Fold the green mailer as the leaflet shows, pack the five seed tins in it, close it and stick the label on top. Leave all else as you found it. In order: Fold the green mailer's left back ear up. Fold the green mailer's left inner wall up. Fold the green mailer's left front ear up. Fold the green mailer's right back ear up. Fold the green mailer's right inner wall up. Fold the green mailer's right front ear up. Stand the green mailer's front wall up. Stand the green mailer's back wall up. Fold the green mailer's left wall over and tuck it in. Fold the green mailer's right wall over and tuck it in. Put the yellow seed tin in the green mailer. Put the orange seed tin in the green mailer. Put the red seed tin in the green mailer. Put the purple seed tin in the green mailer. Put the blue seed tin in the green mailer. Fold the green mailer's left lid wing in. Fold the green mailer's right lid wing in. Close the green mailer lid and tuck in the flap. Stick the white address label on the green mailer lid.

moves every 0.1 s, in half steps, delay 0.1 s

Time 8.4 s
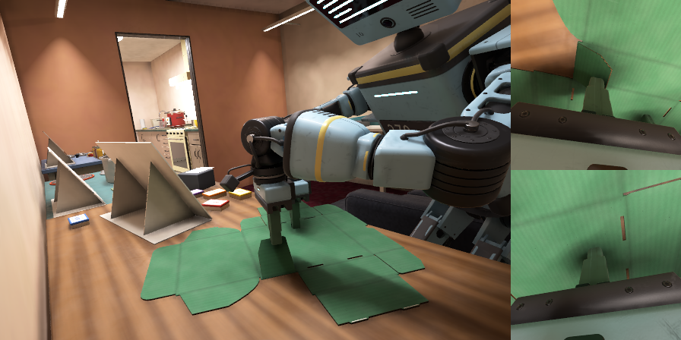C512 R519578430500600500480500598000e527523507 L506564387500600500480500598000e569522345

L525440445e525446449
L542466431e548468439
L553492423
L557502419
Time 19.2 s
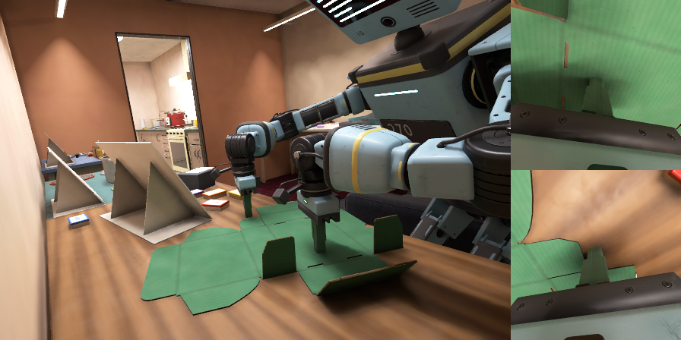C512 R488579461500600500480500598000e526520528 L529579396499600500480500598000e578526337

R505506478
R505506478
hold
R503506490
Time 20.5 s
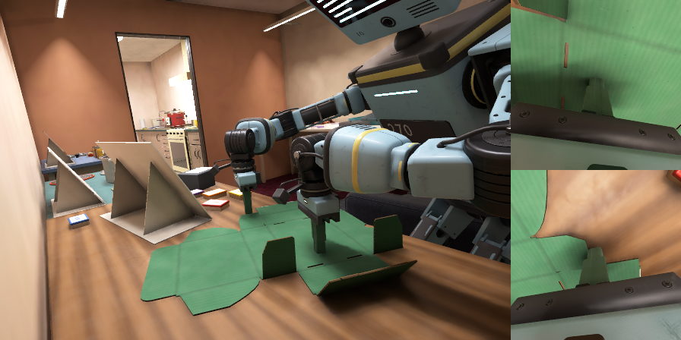C512 R488575458500600501479499598000e526519525 L529579396500600500479500598000e578526337

R503464476e493476488
R506464468
R506466462
R509470448
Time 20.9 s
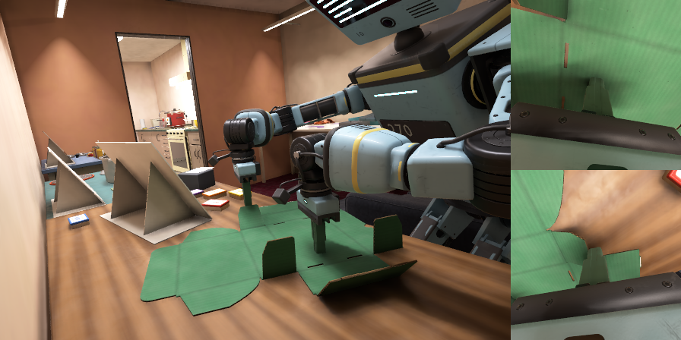C512 R489567454500600501480499598000e525514523 L529579396499600500479500598000e577526337

R512478437
R515492425
R515500425
R515514427
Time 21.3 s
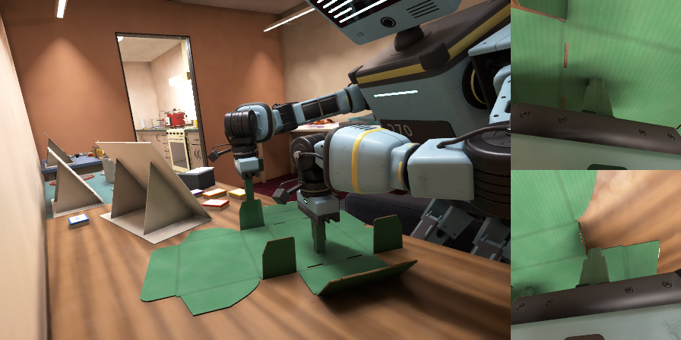C512 R492563441500600500479500598000e524512512 L529579396499600500479500598000e577526337

R514528431
R512540443
R509546454
R504546468e512512469
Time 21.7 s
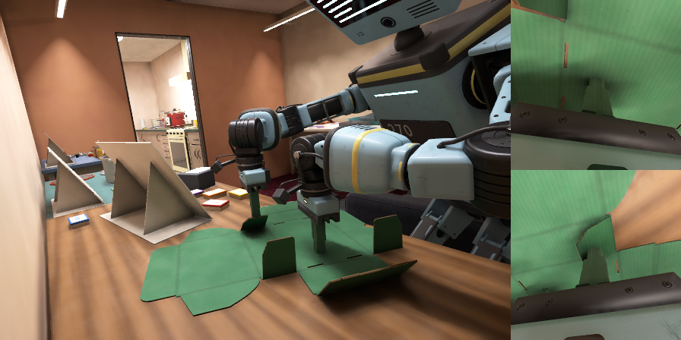C512 R495569427500600500479500598000e527514498 L529579396499600500479500598000e577526337

R503544480
R501532490
R500526496
hold
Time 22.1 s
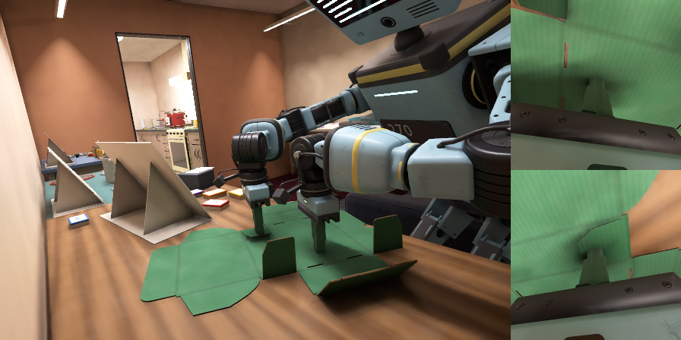C512 R496576424500600500479500598000e529517493 L529579396499600500479500598000e577526337

R496514500
R496494508
R493470516
R493450522
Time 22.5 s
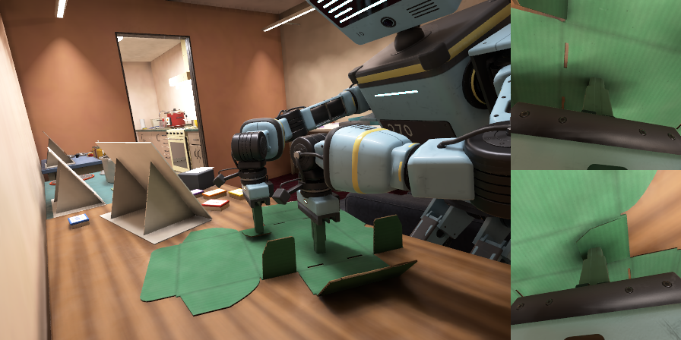C512 R495575425500600500479500598000e529517494 L529579396499600500480500598000e578526337

R493440524
R492430528
R492424538e486460539
R500442558e484468561
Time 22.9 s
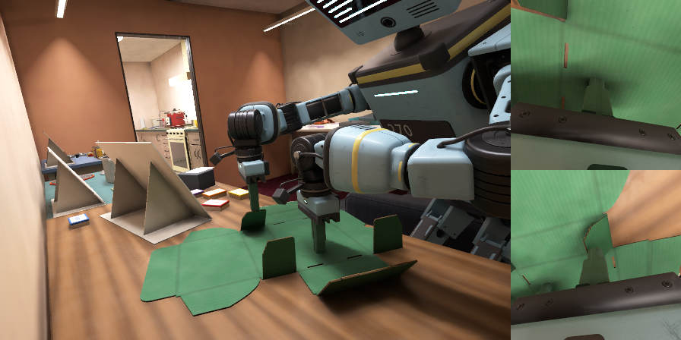C512 R494560430500600500479500598000e526512500 L529579396499600500480500598000e578526337

R509466579
R516488593
R520502595
R522510596
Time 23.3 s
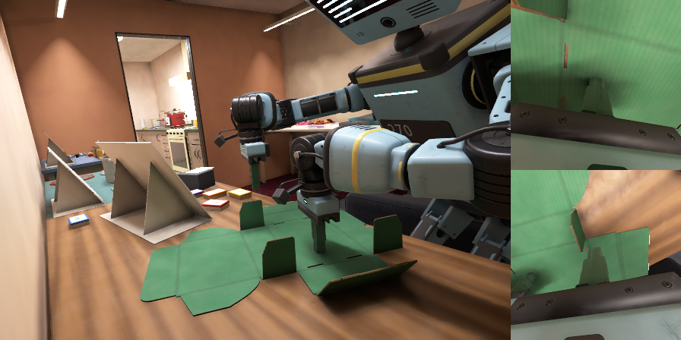C512 R497554448499600500479500598000e523508517 L529579396499600500480500598000e578526337

R522512596
R526524592
R531538584e527514588
R535548580
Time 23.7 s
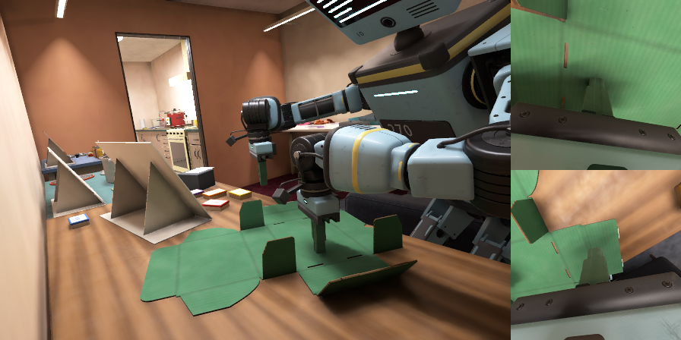C512 R504559470499600500479500598000e528512543 L529579396499600500480500598000e578526337

R535554574
R530566562
R523572548
R512568527
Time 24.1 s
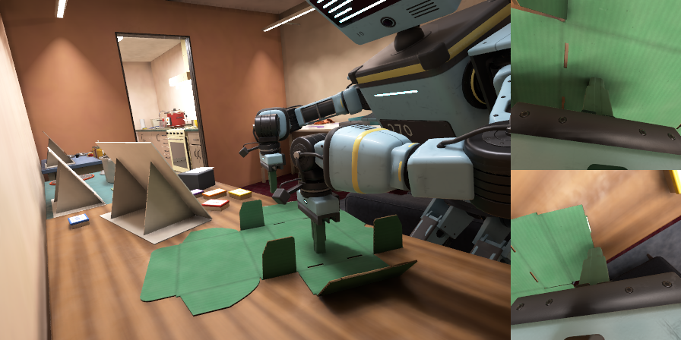C512 R510570483500600500479500598000e534516555 L529579396499600500480500598000e578526337

R503556508
R500532492
R501508484
R501504480
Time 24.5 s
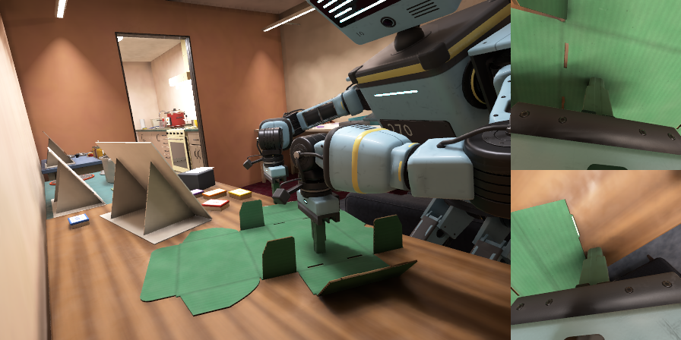C512 R511579485500600500479500598000e537521558 L529579396499600500480500598000e577526337

R501504484
R501504488
hold
hold
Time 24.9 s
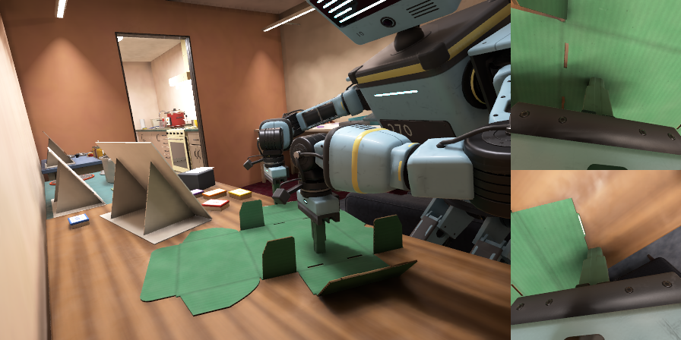C512 R511579483500600501480499598000e536522556 L529579396499600500480500598000e577526337

R497498490498498500500
R495492490
R493486490e494488496
R497482488
R499476486
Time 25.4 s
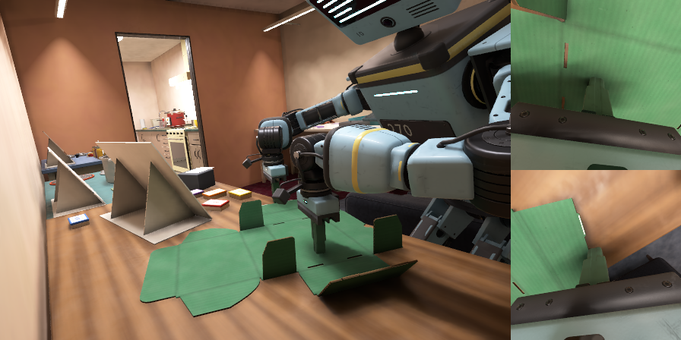C512 R511577483500600501479499598000e535520555 L529579396499600500479500598000e578526337

R501472484
R501468480
R504466474
R504464466
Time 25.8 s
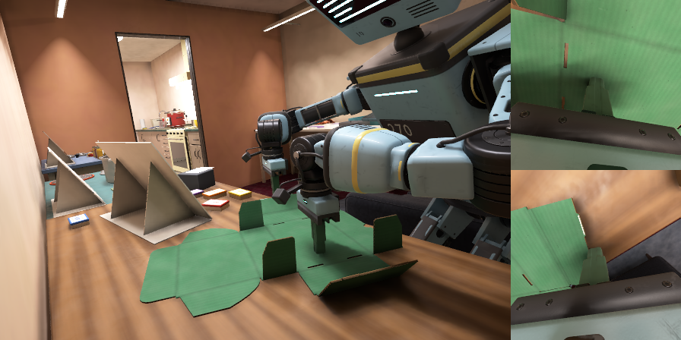C512 R511571481500600501479499598000e534518554 L529579396499600499479500598000e578526337

R504466460
R507472448
R510478438
R512492429e479498447
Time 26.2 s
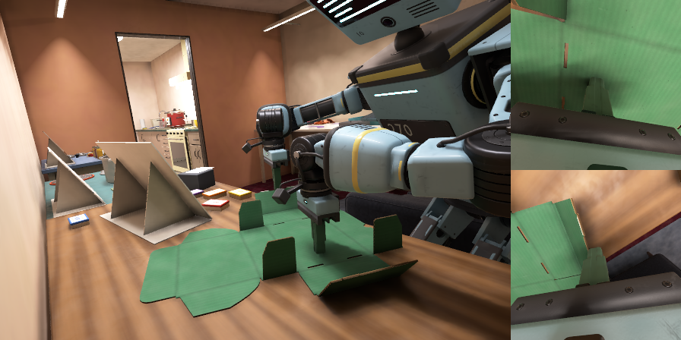C512 R513563473500600501479499598000e531516549 L529579396499600499479500598000e578526337

R512500429e480500441
R512506437e485504445
R509508450
R505486488
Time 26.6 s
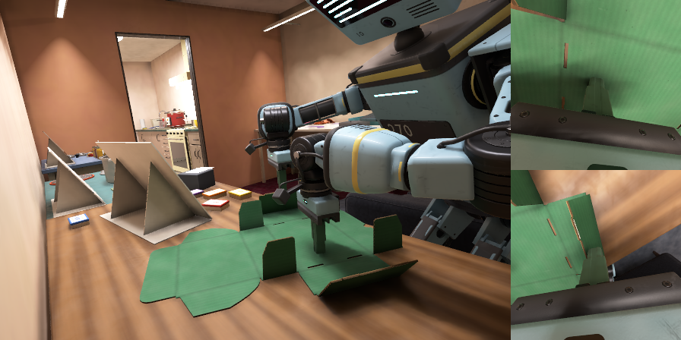C512 R516564460500600501479499598000e527516537 L529579396499600500479500598000e577526337

R506460526
R531458544
R561472544
R580490539
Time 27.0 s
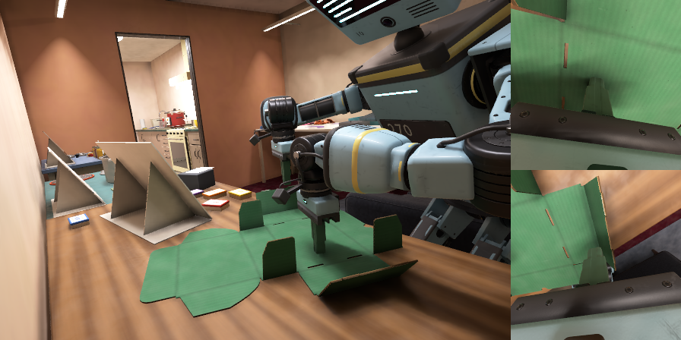C512 R521557465499600500479500598000e527514540 L529579396499600500480500598000e578526337

R586506531e512506533
R577532525500500498500e513516523
R559558518
R535578510
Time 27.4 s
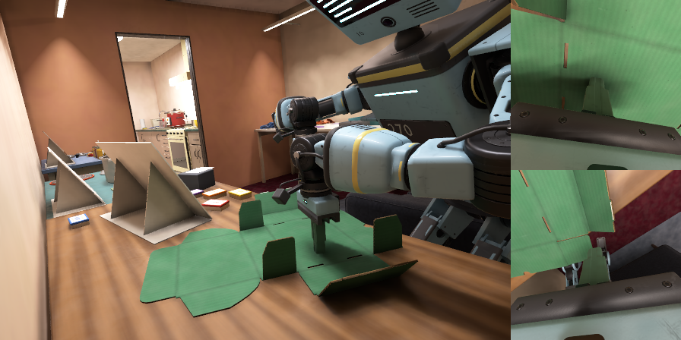C512 R538561471499600500478500598000e530515547 L529579396499600500480500598000e578526337

R514586503
R502578500
R500560498
R500530492
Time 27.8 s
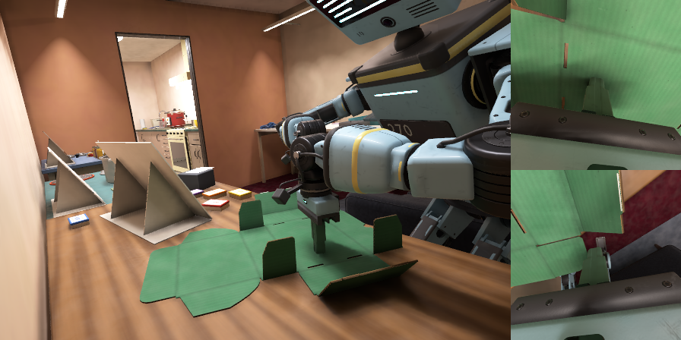C512 R541577472500600500479500598000e534525549 L529579396499600500480500598000e578526337

R501508486
R501498484
R501498488
R501498488
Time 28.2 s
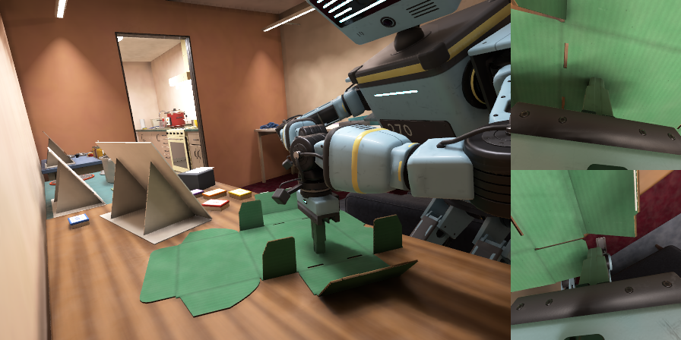C512 R542580470500600501479499598000e534527547 L529579396499600499480500598000e578526337

hold
hold
hold
R497494490
R495488488496498500500
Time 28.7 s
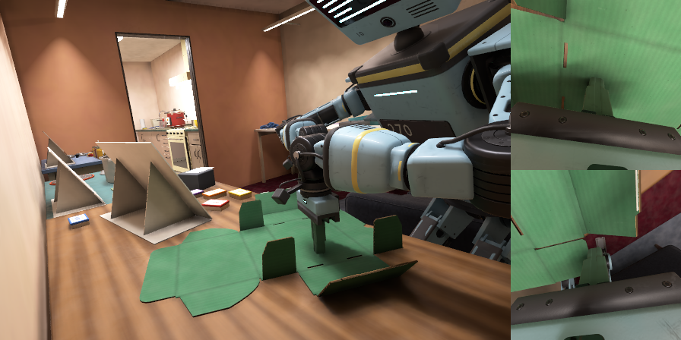C512 R542580470500600501479499598000e534527546 L528579396499600499480500598000e578526337

R495482488
R495480488
R497476486e491484491
R497472484
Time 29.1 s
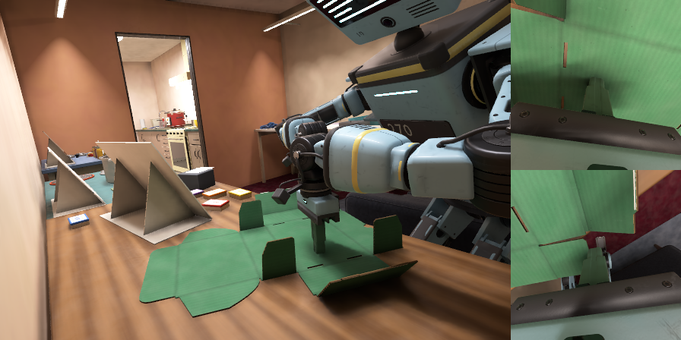C512 R542577470500600501477499597000e533526546 L528579396499600499480500598000e578526337

R499468480
R500464474
R500464468
R502468462
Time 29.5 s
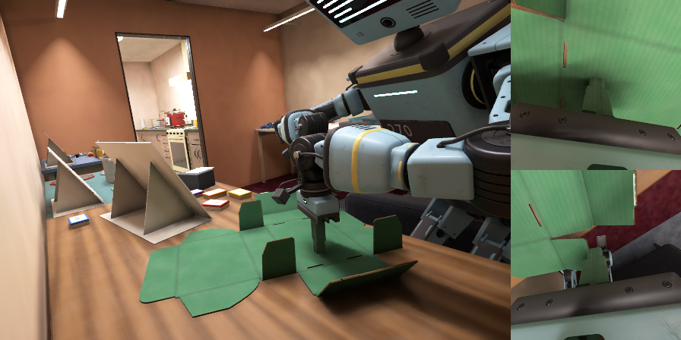C512 R543570467500600501477499597000e531523542 L528579396499600499480500598000e577526337

R505472450
R508478440
R512488431
R515498427
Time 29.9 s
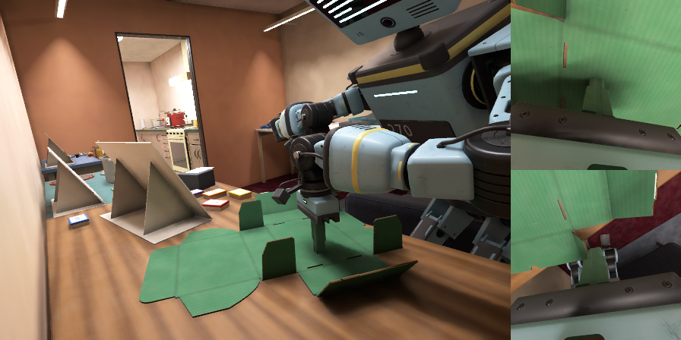C512 R545563456500600500477500597000e527521528 L528579396499600500480500598000e577526337

R515514427
R514526433e502510432
R512540443e505514446
R509546454
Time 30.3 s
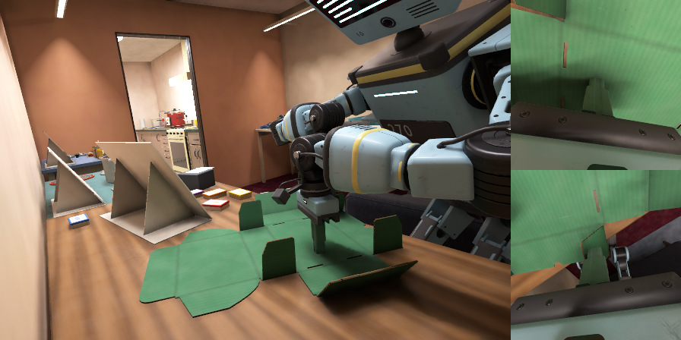C512 R548565442500600500478500597000e526522516 L528579396499600500480500598000e577526337

R506546470
R503542482
R500534492
R500524496
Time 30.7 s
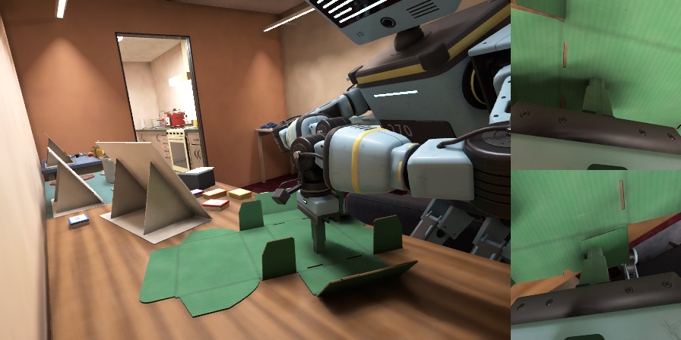C512 R549575435500600500478500597000e528527509 L528579396499600500480500598000e577526337

R500514498
R500510500
R498490508
R495468516
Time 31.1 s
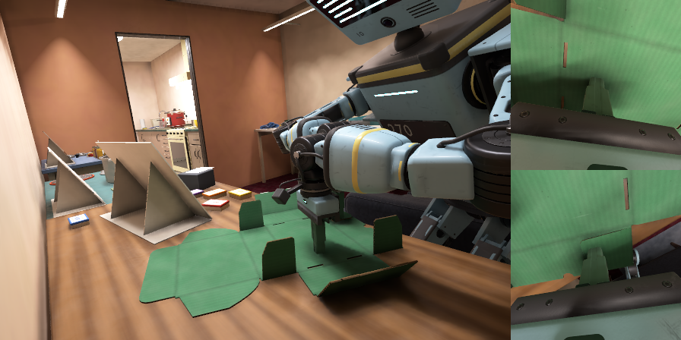C512 R549577435500600500478500597000e529528509 L528579396499600500480500598000e577526337

R493450522
R493448520
R495468512
hold
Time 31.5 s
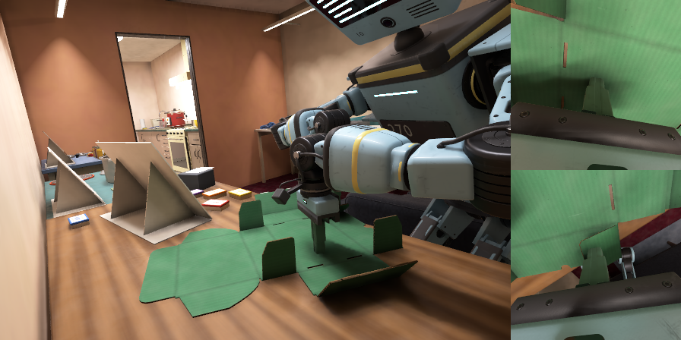C512 R548567439500600499478500597000e527523513 L528579396499600500480500598000e577526337

R498500500
hold
hold
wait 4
R498478504500484500514e492468501 L498504506
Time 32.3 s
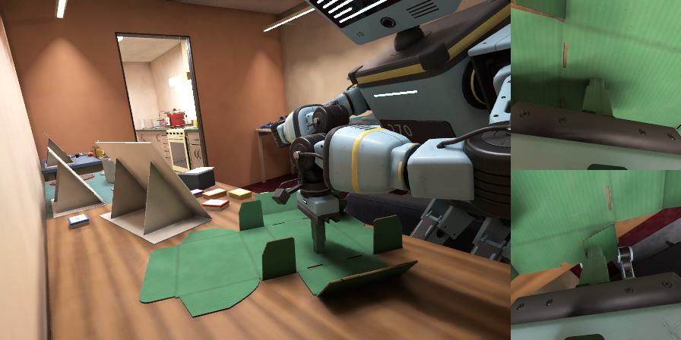C512 R548566439500600500478500597000e527523513 L528579396499600500480500598000e577526337

R500454508500468500523e484436505 L493490510
R499454512500462500500e485442509 L487476517
R501468516500462500511 L487466519502500500500
R501480514500462500500 L485472523506500500500e485486509
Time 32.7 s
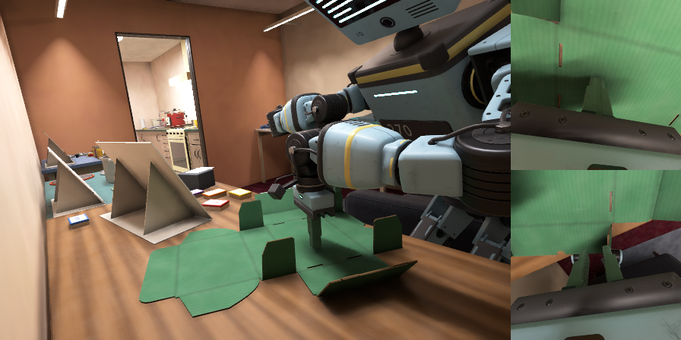C512 R548558441500600500456500590029e524514514 L527576399500600500480500598000e575525338

R499490510500462500509 L482484525512500503500
R500496508502462498500 L482494527514500503500
R500498508502464500508 L482498531516498503500
R498498508500464500500 L480498533516498505500
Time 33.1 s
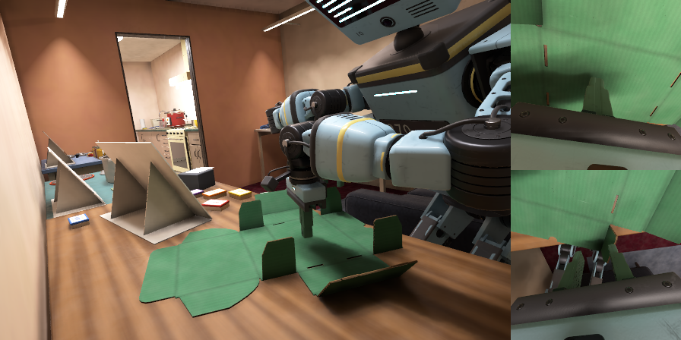C512 R548556443500600500432500574047e524511516 L523573404499600509480491598000e573524340

R497498510500462500508 L480500533516500505500
R499498510500462500500 L482502531516500503500
R499500510500462500509 L482500531516500503500
R499502510500464500500 L480500533516498505500
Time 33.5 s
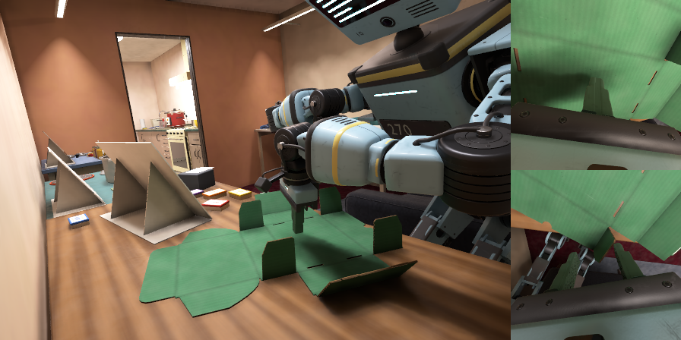C512 R548555446500600500412500548065e524511518 L518573412495597522479478595000e572527343

R497502510500464500508 L480500533516498505500
R497502510500462500500 L480500533516500503500
R500502508500462500508 L482500533518500503500
R500502508500464500500 L482502529516498503500
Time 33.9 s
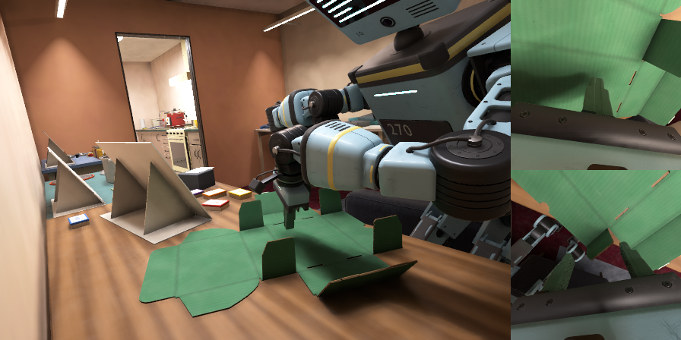C512 R548556448500600500403500525080e524510520 L514572419493595532480467592000e571529345

R500504508500464500505 L484504525514500505500
R497510510500462500500 L489510521512500503500
R497518510500462500500 L491518515e498506506
R500532506500464500500 L496520508
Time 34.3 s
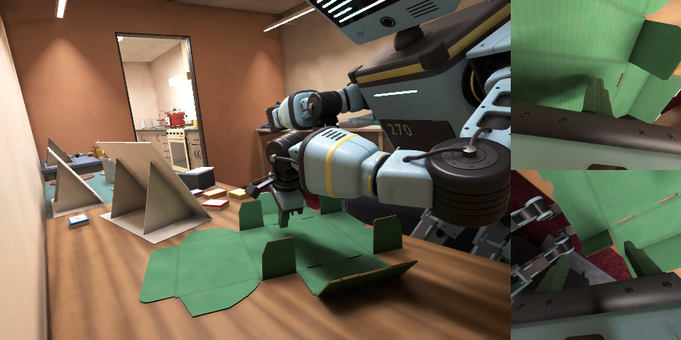C512 R547557449500600500400500497086e524511522 L511574424491591541479458588000e571532348

R500542504500468500500 L498520502
R498542500500480500500e502510504 L500520500
R496538500e502510504 L500522500
R496534498e504516502 L500522500
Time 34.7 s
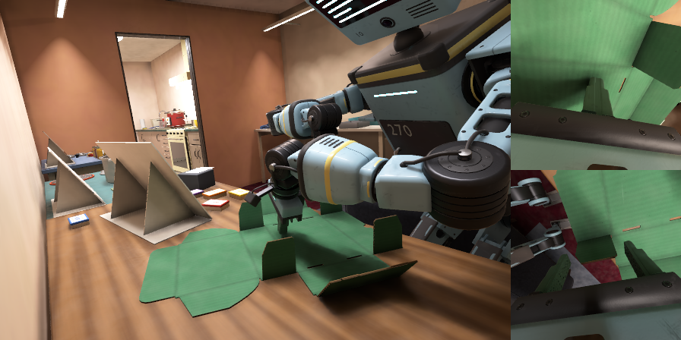C512 R547567450500600500403500478086e525514524 L511578424491591541480458588000e571534348

R496530500 L500524500500500500500
R488514497 L500524500
R478494497
R472478494
